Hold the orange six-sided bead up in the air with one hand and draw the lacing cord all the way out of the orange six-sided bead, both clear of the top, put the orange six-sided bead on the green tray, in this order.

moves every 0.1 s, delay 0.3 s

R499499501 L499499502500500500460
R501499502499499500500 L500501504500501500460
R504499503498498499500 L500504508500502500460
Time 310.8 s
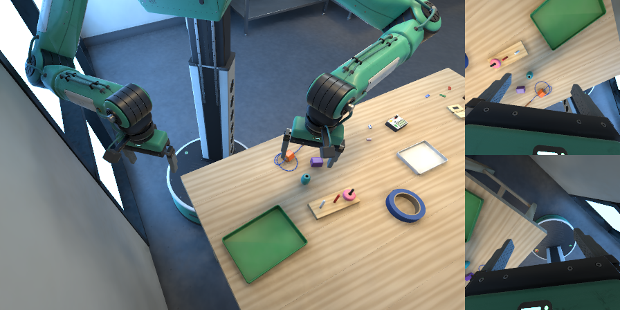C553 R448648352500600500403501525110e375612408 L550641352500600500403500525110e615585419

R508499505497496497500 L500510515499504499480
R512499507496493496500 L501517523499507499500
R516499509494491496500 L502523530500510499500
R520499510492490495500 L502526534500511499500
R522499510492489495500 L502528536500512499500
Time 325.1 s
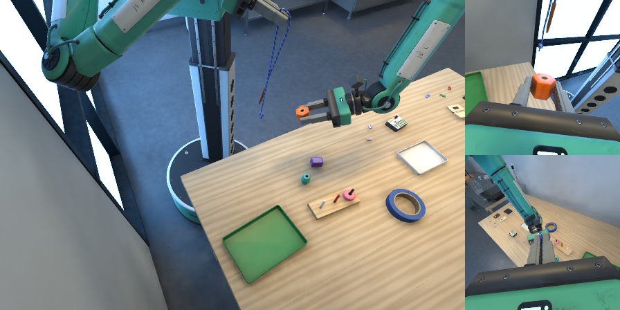C553 R529567392587542474472500404003e405594387 L550639391407536505506501600039e622531413

R499495501
hold
hold
hold
hold
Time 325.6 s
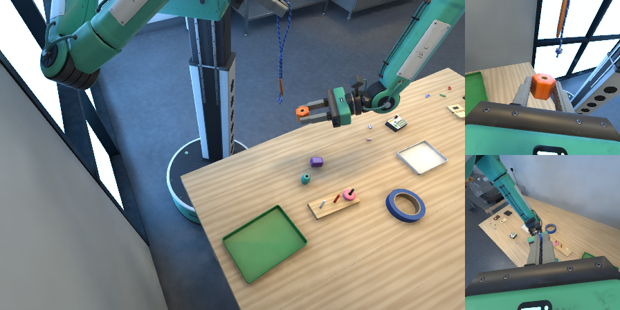C553 R529564392587542474471501404003e406592386 L550639391407536505506501600039e622531413

hold
hold
hold
hold
hold
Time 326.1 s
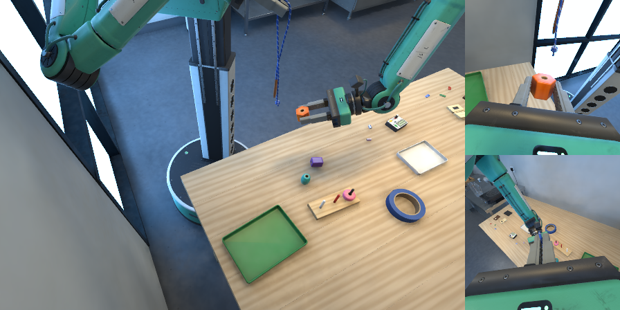C553 R529564392587542474471501404003e406592386 L550639391407536505506501600039e622531413

hold
hold
hold
hold
hold
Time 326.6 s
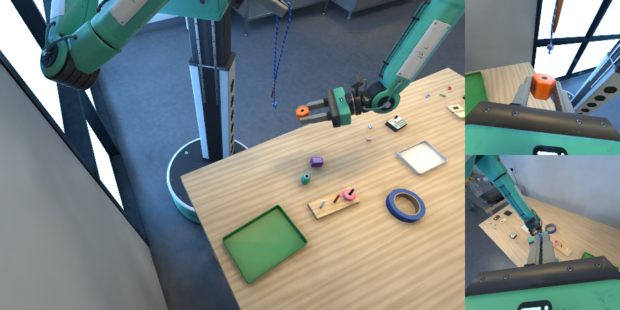C553 R529564392587542474471501404003e406592386 L550639391407536505506501600039e622531413

hold
hold
hold
hold
hold
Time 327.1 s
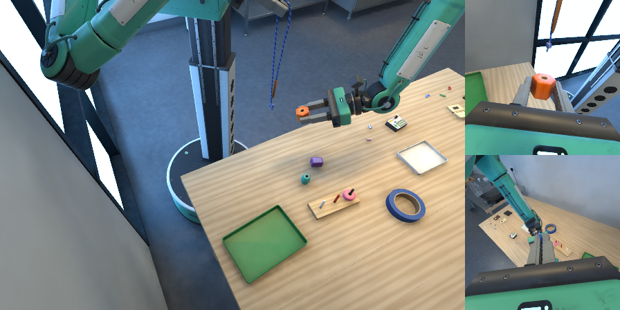C553 R529564392587542474471501404003e406592386 L550639391407536505506501600039e622531413

hold
hold
hold
hold
hold
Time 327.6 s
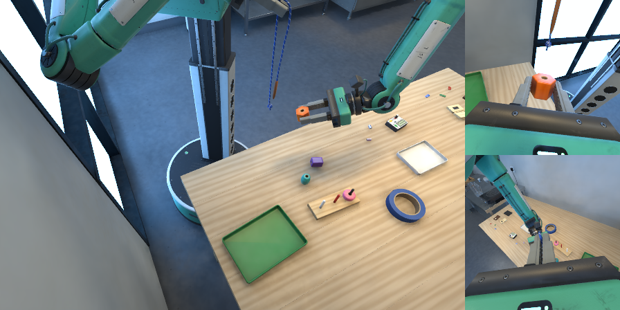C553 R529564392587542474471501404003e406592386 L550639391407536505506501600039e622531413

hold
hold
hold
hold
hold
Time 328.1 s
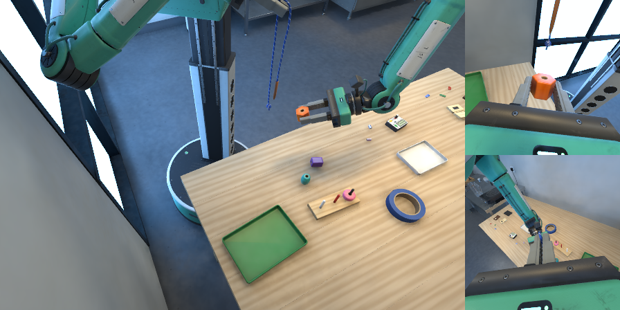C553 R529564392587542474471501404003e406592386 L550639391407536505506501600039e622531413

R498504501500500501500 L500500499
R498509499500501502500 L500501497499502498500
R498516497501501503500 L500503495498504496500
R497524495502501505500 L501506491497505494500
R496534492502501507500 L502508487497507492500
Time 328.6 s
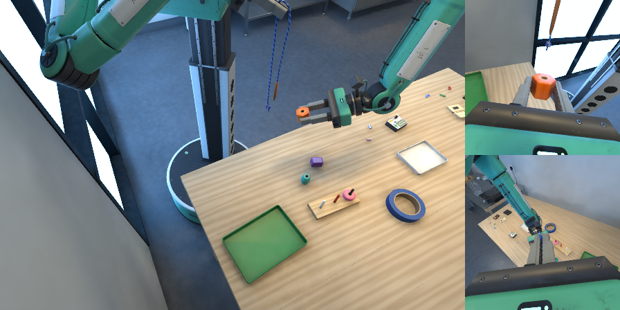C553 R528566392586543473470500405003e405592387 L551639390407537506507502600039e622532413

R496541490503502509500 L503510484496508490500
R495547488504502511500 L504511482496509488500
R495551488504502512500 L505512480496510487500
R495552487504503511500 L506513479495511487500
R494553487504503511500 L505513479495511487500
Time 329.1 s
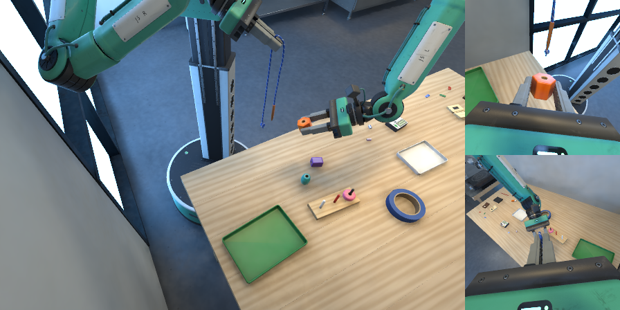C553 R527586386578557474467501405003e401596389 L552645382416553515522506597039e622535413

R493552488504502511500e498503502 L505512479495511486500
R492550488504502511500 L505512478494511487500
R489549488503502510500 L503514477494510487500
R487546490503502509500 L500516476493510487500
R484543491503502509500 L495517475492511488500
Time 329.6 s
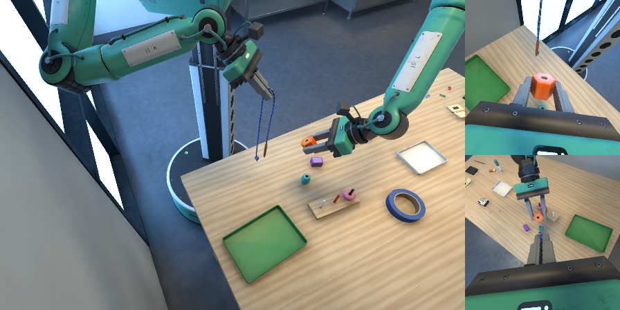C553 R524616378563574476463501407003e400599391 L556652369436573525543507590039e623548415

R482541491503502508500 L492519474492511488500
R480540491503502507500 L487521472491510489500
R479539491503502507500 L484522470490511490500
R479538492503501506500e494503503 L482522470489511490500
R479538492503502506500e494503503 L482522470489511490500
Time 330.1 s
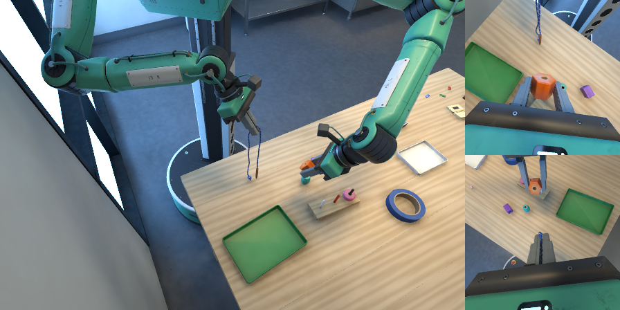C553 R516641371549584478460500409003e397603394 L553662353459588523561507579039e618575414

R479539492503502507500 L481522470489511490500
R479538493503502506500 L481522470489511491500
R479538492503502506500 L482523471490511491500
R478538492503501507500 L483524473490510491500
R479538492503501507500 L485525477491509492500
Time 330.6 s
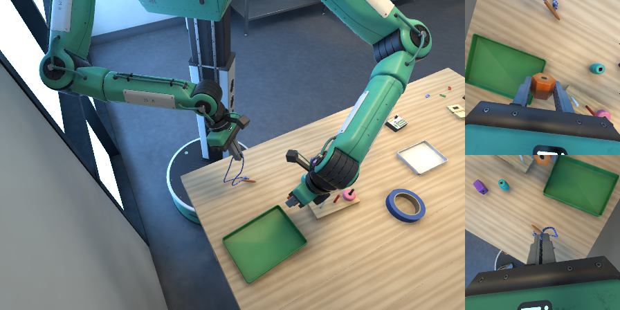C553 R505663366538591483457501410003e393606397 L543675335480597511577509563039e604594404

R481537493502502506500 L489525482493507494500
R484535495502502505500e506505503 L492525487495505496500
R487532496501501504500e507504502 L494524492496504497500
R490528497501500503500 L496522497
R493524499 L498519501499501499500
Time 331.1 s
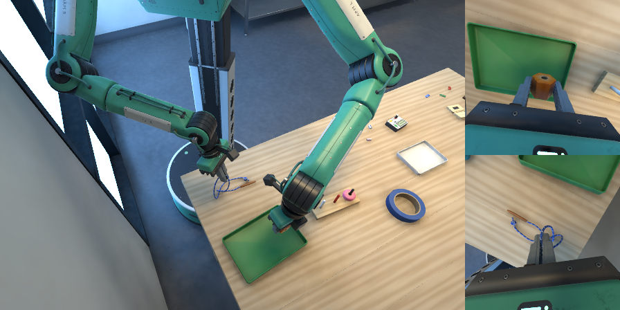C553 R494685361526596487454500411003e395610400 L536689322494600499586506550039e591605396

R496519500500501501500 L499514502
R498514500 L500509501
R499508501500500500500 L500505501
R499504501 L499502501
hold
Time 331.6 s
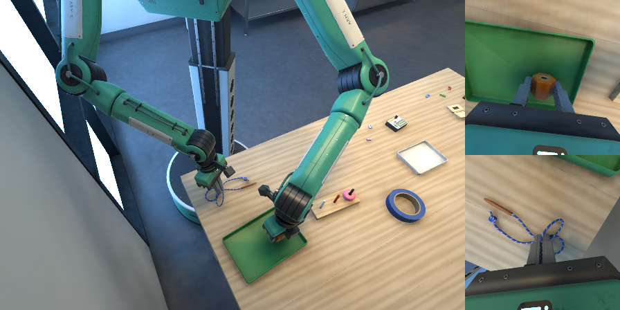C553 R491698360523597488453500412003e399613402 L535699321496600497587505549039e586609395

hold
hold
hold
R499499501500500500540 L500499502500500500523
R499499501500500500540
R500499501500500500540
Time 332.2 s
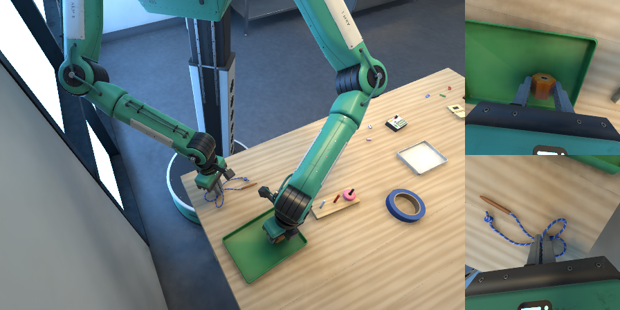C553 R491699360523597488453500412003e399614403 L535700321496600497587505549039e585609395

R500499501500500500524
hold
hold
hold
hold
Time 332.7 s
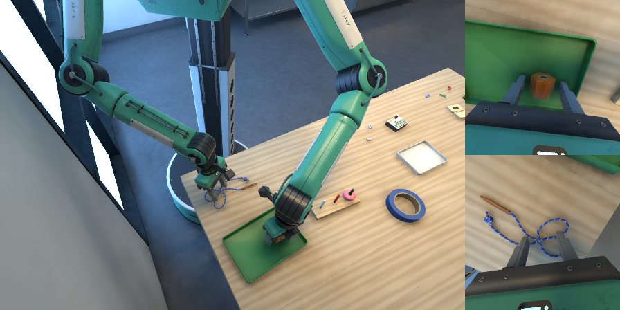C553 R491699360523597488453500412050e399613403 L535700321496600497587505549062e585609395

L499498501
R499494502 L499494501
R498488502 L500487501
R496478502 L500477501
R495469503 L500468501
R495462504e485486490 L500462502
R495458504e485483488 L500457502
R495462504500500500500e488486491 L500460502
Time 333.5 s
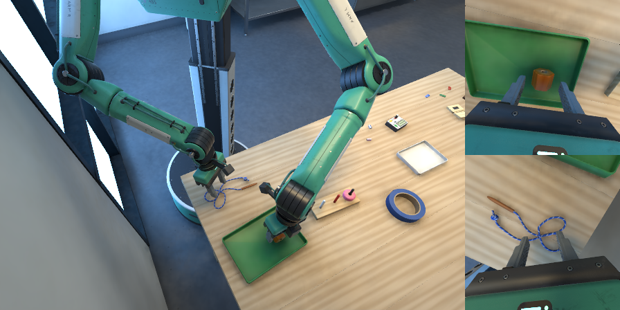C553 R490690360523597488453500412050e394611401 L535691321496600497587505549062e589606395

R496467503e490488493 L500466501
R497475502 L500475501
R498484502 L500484501
L500492501
R499497501
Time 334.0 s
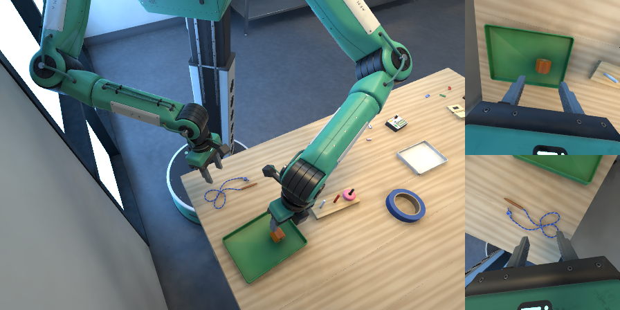C553 R488671362523597488453500412050e387604396 L536672321496600497587505549062e596598395

hold
hold
hold
hold
hold
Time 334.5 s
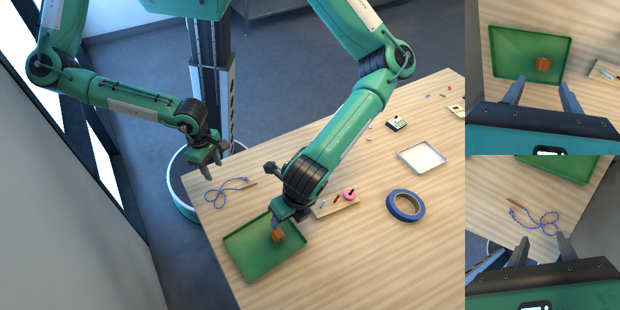C553 R488669362523597488453500412050e387603396 L536670321496600497587505549062e596597395

hold
hold
hold
hold
hold
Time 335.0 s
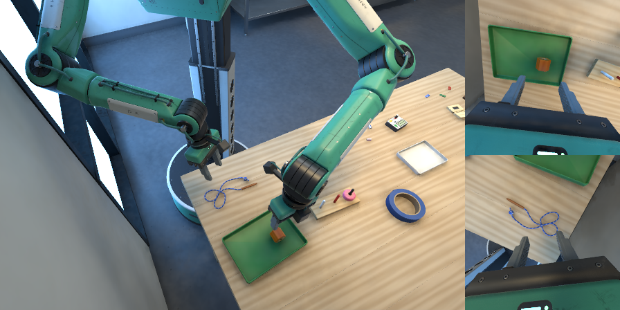C553 R488669362523597488453500412050e387603396 L536670321496600497587505549062e596597394

done
